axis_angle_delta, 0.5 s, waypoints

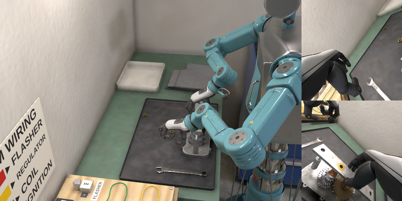R 342 1 151, 0 0 -100, 100 3 0, 30, tips 16 25 124, 24 70 125, 6 70 125. L 436 210 155, 20 3 -98, -95 26 -18, 25, tips 16 -19 107, 17 -75 108, 6 -44 74. Base. Camera 291 1300 1089, 17 -82 -56, -98 -18 -3

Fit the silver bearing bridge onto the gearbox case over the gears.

right position: -0.1 0.0 -0.7; rotation: -0.15 0.05 -0.99 1.3; gripper: 1.6; thumb: 0.2 2.5 -0.8; index: -0.2 -1.4 -0.4; middle: -0.1 -1.2 -0.5
left position: 0.0 0.0 0.0; gripper: 2.5; thumb: 0.0 0.1 0.0; index: 0.0 0.0 0.0; middle: 0.0 0.0 0.0
base: 0.0 0.0 0.0
